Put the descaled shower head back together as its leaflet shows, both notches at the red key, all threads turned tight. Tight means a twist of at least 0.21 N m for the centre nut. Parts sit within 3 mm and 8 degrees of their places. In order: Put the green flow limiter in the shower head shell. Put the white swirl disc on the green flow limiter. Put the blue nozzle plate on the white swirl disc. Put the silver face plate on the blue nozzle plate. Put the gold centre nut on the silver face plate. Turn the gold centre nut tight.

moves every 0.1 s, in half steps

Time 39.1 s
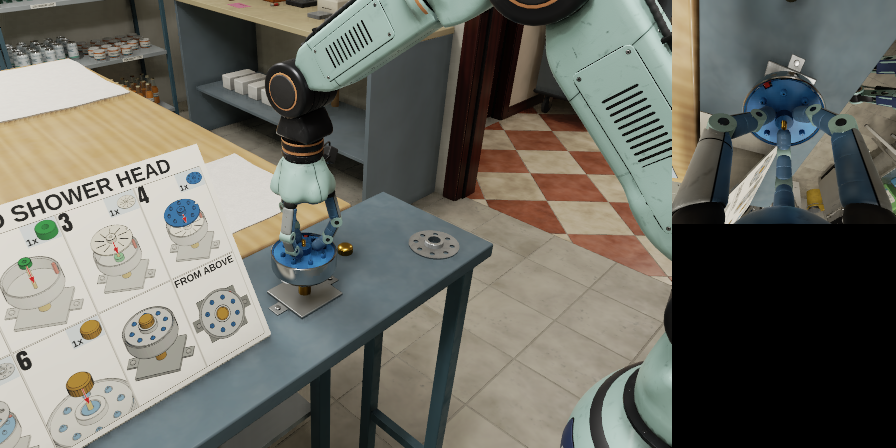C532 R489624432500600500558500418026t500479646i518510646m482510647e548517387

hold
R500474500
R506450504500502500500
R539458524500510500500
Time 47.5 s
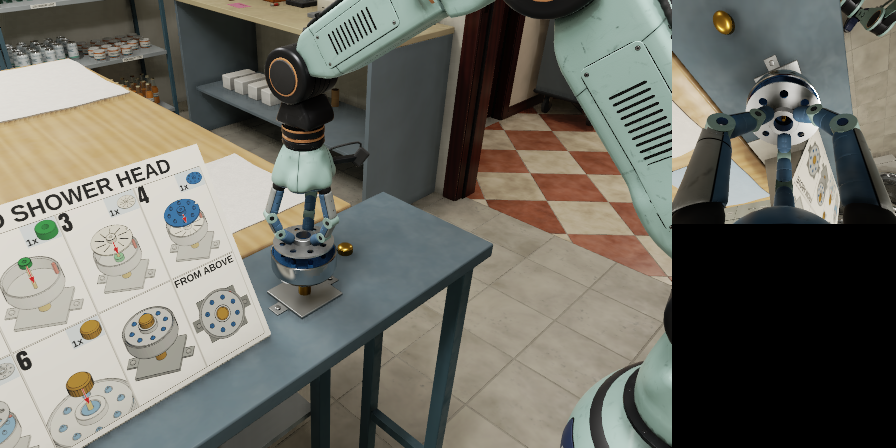C532 R489619432500600500486500401029t500478646i518510645m479513646e549516386

R500512500
R500510500
R500510500
R500510500t500509496i489495495m512494495
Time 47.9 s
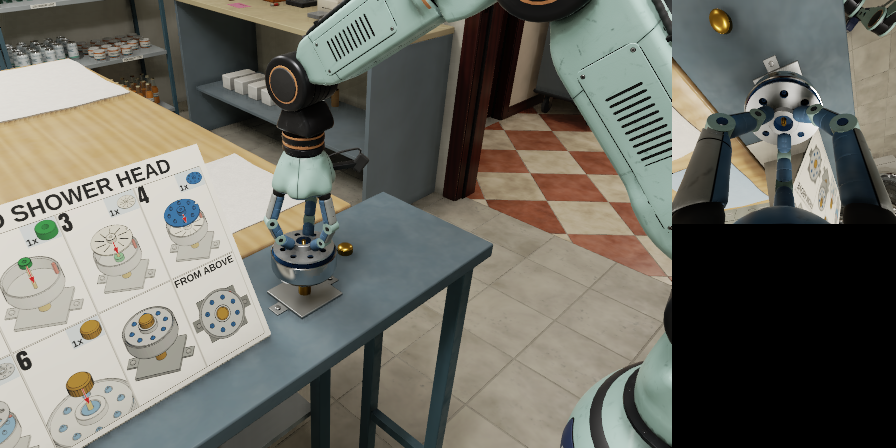C532 R489622432500600500486500401029t500478646i518510645m479513646e549516386

R500510500
R500508500
R500506500
R500504500
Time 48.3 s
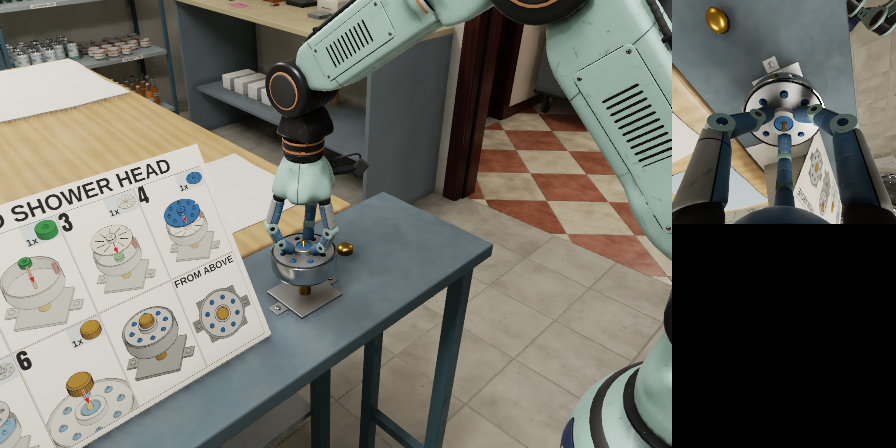C532 R489624432500600500486500401029t500479646i518510645m479513646e548517387

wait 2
Rt500504498i494497498m506496498
R500500500t500501500i499500500m501500500
R500498500t500498500i502501500m498501500
R500496500t500496500i503502500m497502500
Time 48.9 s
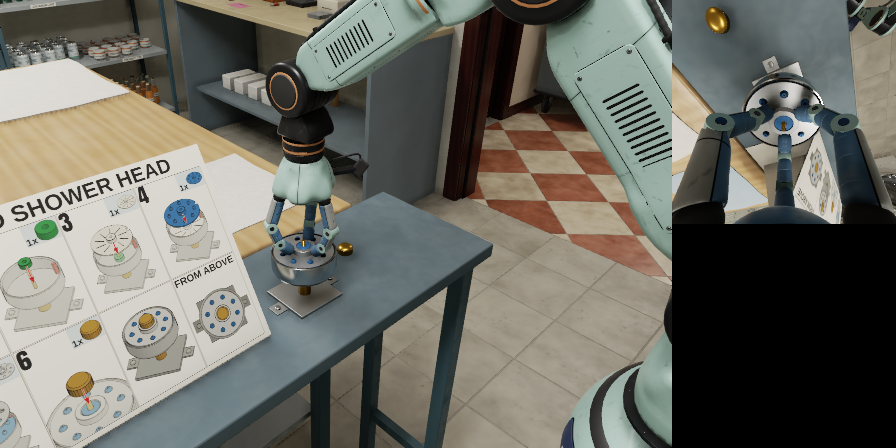C532 R489624432500600500486500401033t500477646i520512646m477514646e548517387

hold
Ri503502500
Rt500498500i503502500m500499500
Rt500498500
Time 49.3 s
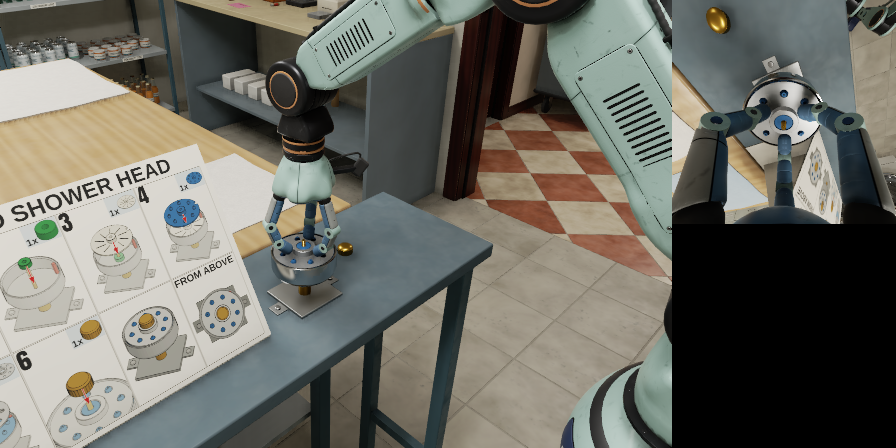C532 R489623432500600500486500401039t500474646i523514646m476515646e548517387

Rt500498501i502501501
Rm500500501
R500496500
R501474502t500499500
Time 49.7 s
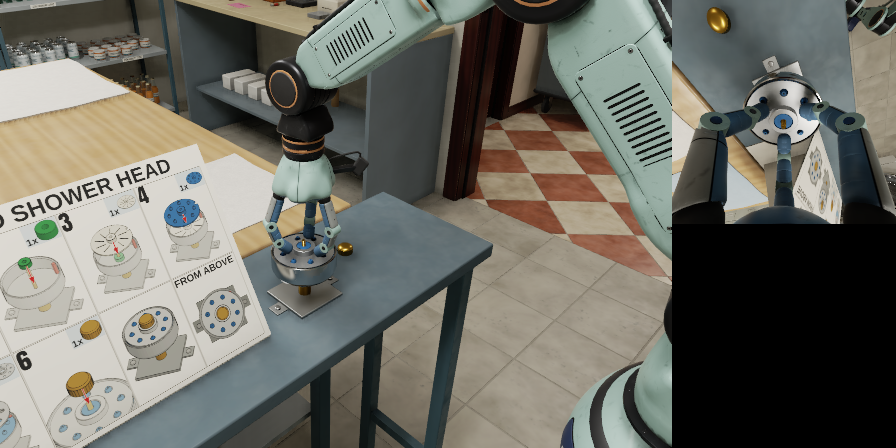C532 R489622432500600500486500401041t500472647i524514647m475514647e548517387

R505456509
R523466545500496500500
R542488583500492500500
R550512597500482500500
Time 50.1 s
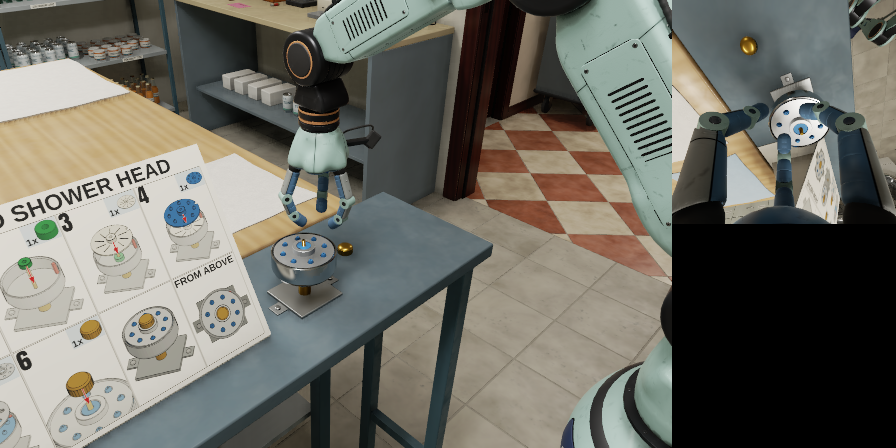C532 R496617444500600500491500400041t500472646i524514647m476514647e552516389

R548532593500470500500
R542550581502464499500
R534564566502464499500
R523568547502470499500
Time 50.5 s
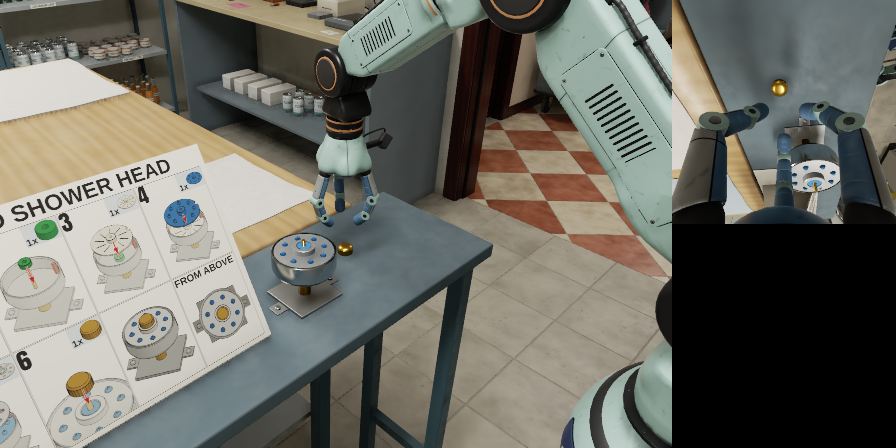C532 R505628461501600499517499401041t500472646i524514647m476514647e551522401

R514562527503478501500
R506544511503488501500
R503524501500494500500
R500510500
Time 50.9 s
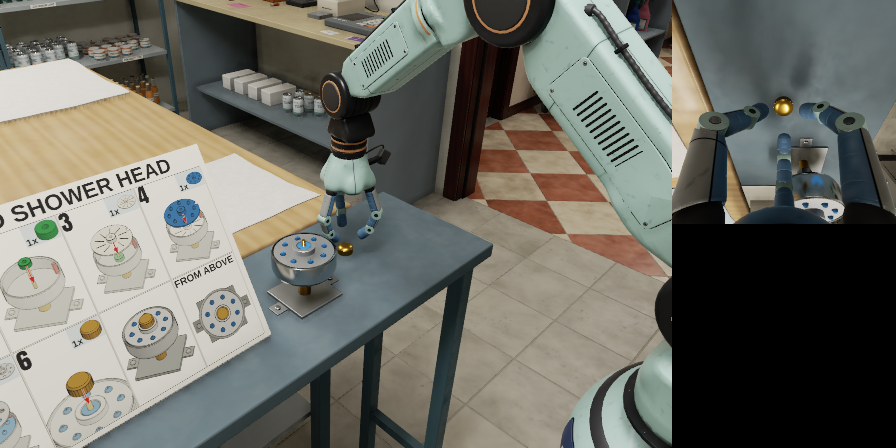C532 R506637463500600499526499403041t500472646i524514647m476514647e549527406

hold
hold
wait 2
R500512500
R499524498
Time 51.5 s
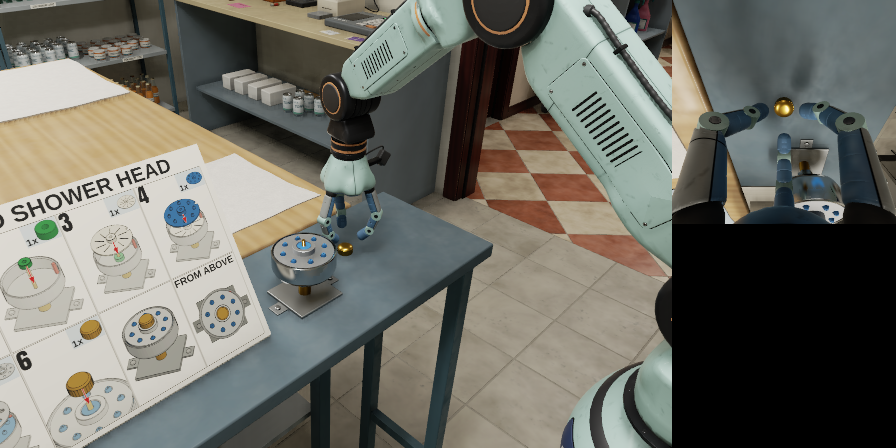C532 R506638463500600500525500403041t500472646i524514647m476514647e549527406

R499530498
R500530500
R500524500
R500516500
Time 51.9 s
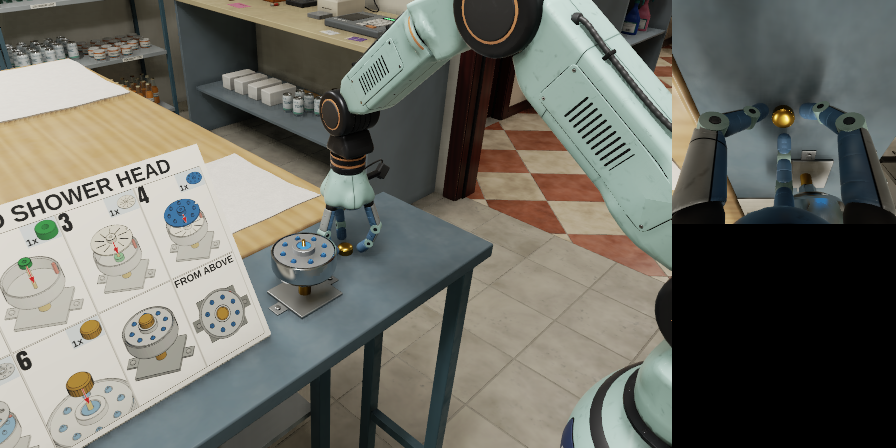C532 R506644463500600499525499403041t500472646i524514647m476514647e547530408

R500510500
R500506500
hold
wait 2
Rt500505500i495497500m505497500
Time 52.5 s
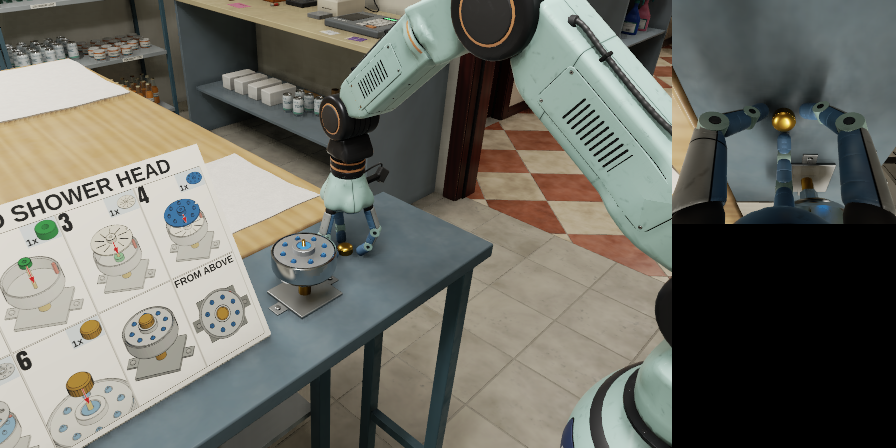C532 R506645463500600500525500403041t500472646i524514647m476514647e547531408

hold
Rt500505500i495497500m505497500
Rt500505500i495497500m505497500
Rt500505500i495497500m505497500
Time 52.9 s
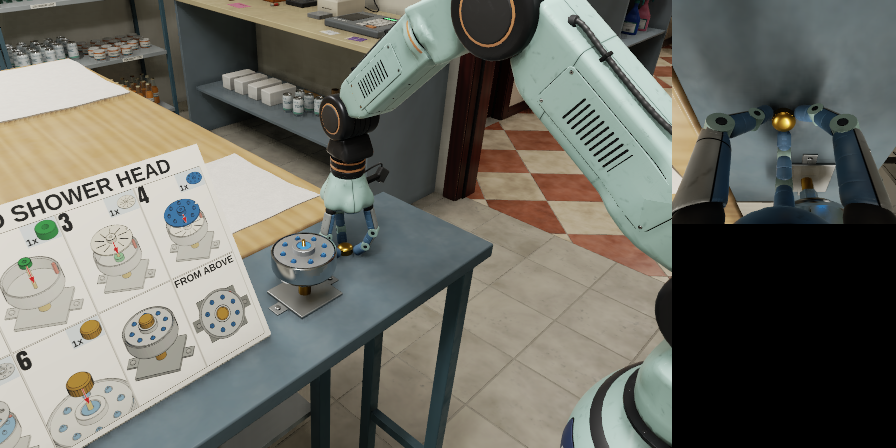C532 R506645463500600500525500403028t500478646i519511647m481511647e547531408

Rt500505500i495497500m505497500
Rt500501500i498499499m502499499
Rt500505498i493495496m508495496
Rt500510495i487492492m514492492
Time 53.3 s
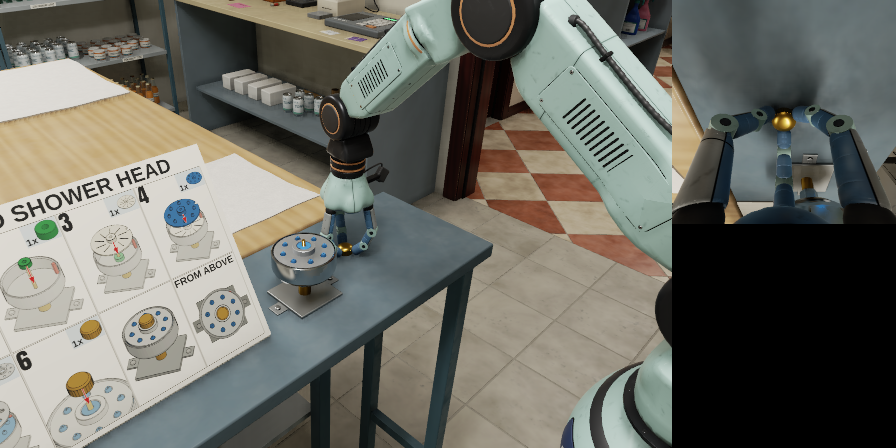C532 R506645463500600500525500403024t500480647i517510647m483510647e547531408

Rt500514493i483490490m517490490
Ri484491491
Rt500512494
hold
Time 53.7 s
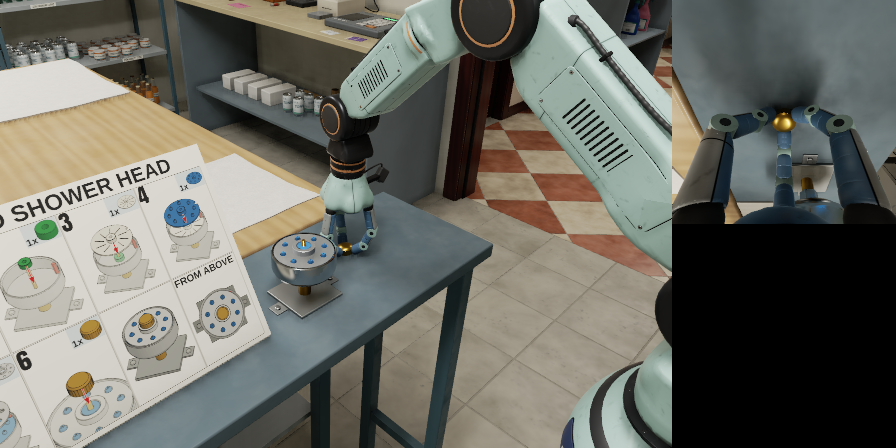C532 R506646463500600500525500403022t500481646i516509646m484510646e547531408

hold
R500474500500498500500
R499446496500494500500
R492418484502486499500
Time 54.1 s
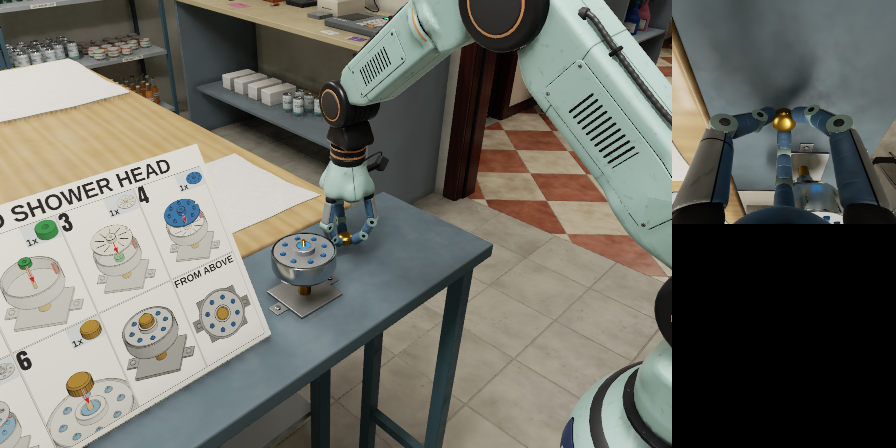C532 R505638462500600500529500404022t500481646i516509646m484509646e548528406

R482404468500478500500
R470410447500472500500
R462424429500468500500
R454442414500468500500
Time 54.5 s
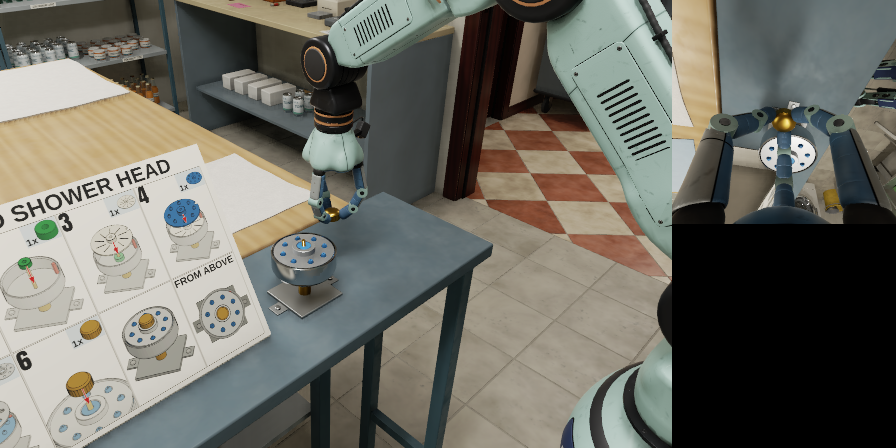C532 R498619449500600501549501413022t500481646i516509646m484509646e552518395

R453460411497472499500
R459480421497478499500
R466496436498484501500
R477504459498490501500
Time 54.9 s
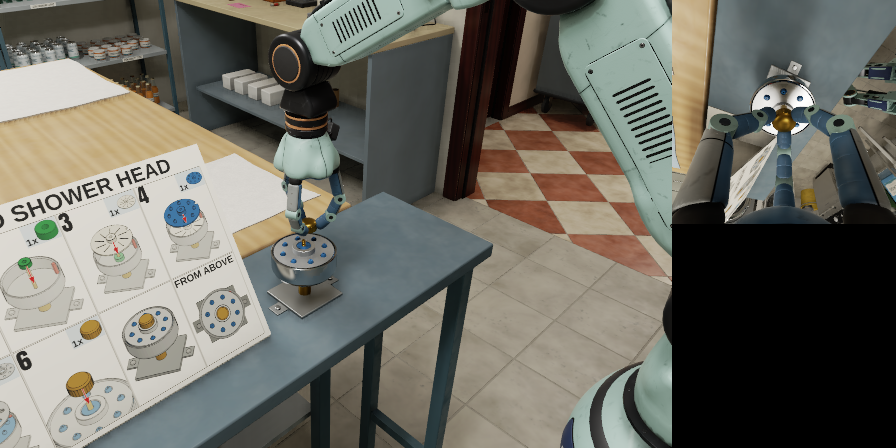C532 R490615433500600500562500422022t500481646i516509646m484509646e551515386

R488508479
hold
hold
R500500500
hold
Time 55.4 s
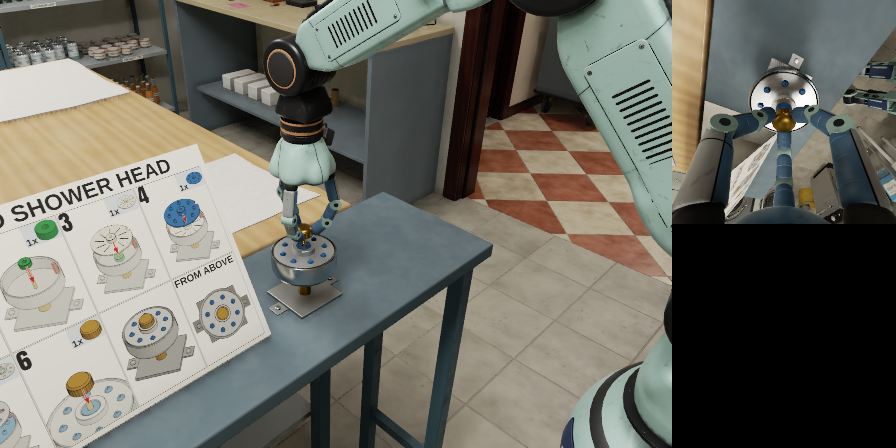C532 R489616431500600500563500422022t500481646i516509646m484509646e550515385

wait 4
R500502500i484492491m515490491
R501506502
R501508502
R500508500
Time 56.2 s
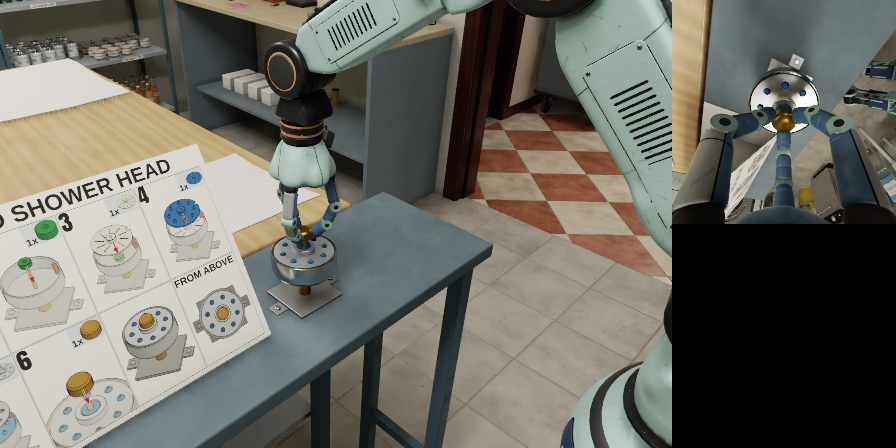C532 R489618432500600500563500422022t500481646i515509646m484509646e550515386

R499510498
R500510500
R500508500
R500508500
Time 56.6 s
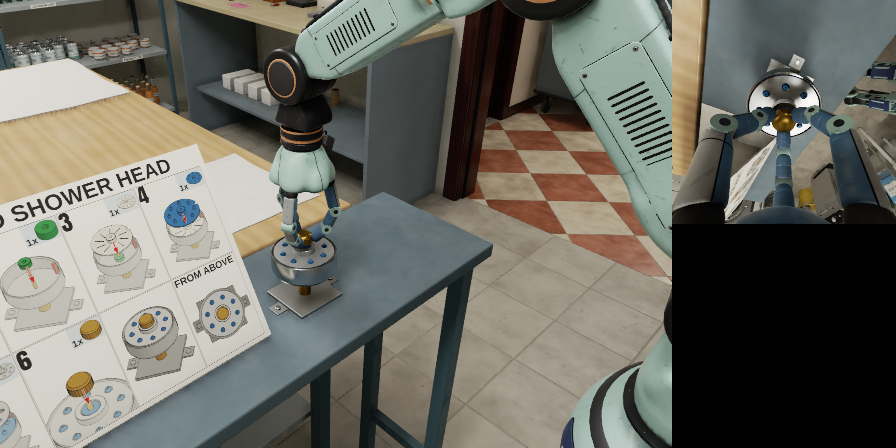C532 R489620432500600500563500422022t500481646i515509646m484509646e549516386

R500506500
R500504500
hold
hold
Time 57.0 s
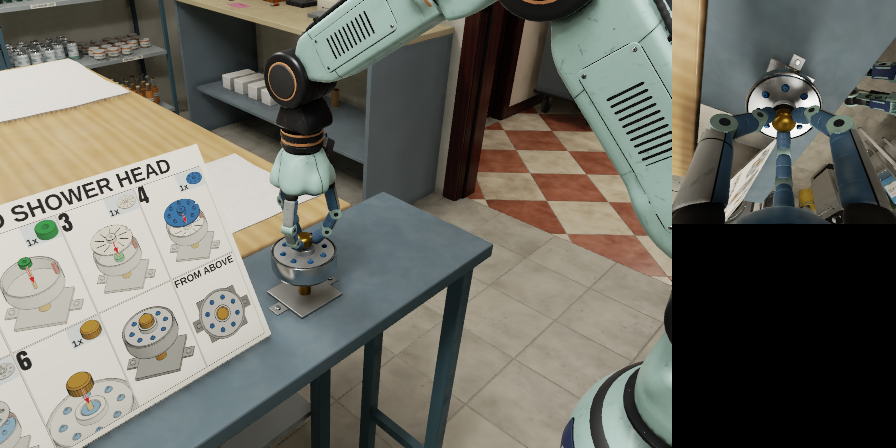C532 R489620432500600500563500422021t500481646i515509646m484509646e549516386

R500502500500546500500
R500502500500592500500
R500502500500608500500
R500502500499608498500
